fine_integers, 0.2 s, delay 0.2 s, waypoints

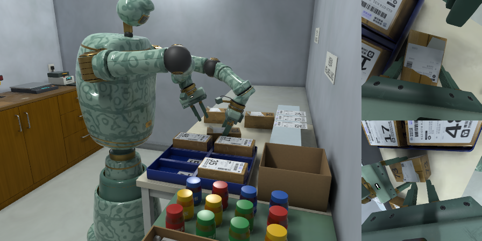R 395 55 122, 43 11 -90, -87 -21 -44, 24. L 487 58 52, -39 -9 -92, -24 97 0, 81. Base. Camera 713 -1088 475, -33 90 -30, 94 34 -2
39530,5516,12179,-21599,17058,-3888,2367,48698,5809,5162,3305,-27156,636,8130,0,0,0

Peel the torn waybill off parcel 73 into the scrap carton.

41417,6515,9640,-21757,17017,-3809,2367,48694,5829,5057,3300,-27154,662,7559,16,-33,11
